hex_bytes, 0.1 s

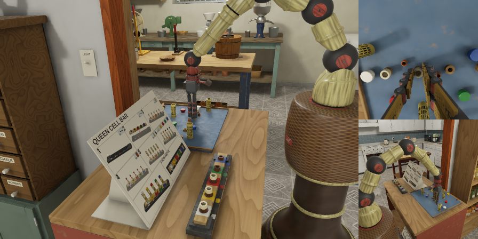R 53 555 1297, 0 100 0, -31 0 -95, 20. Base. Camera 595, -2 42 91, 100 4 0

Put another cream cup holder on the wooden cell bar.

7FD7FB7F2800800800ED3800800800
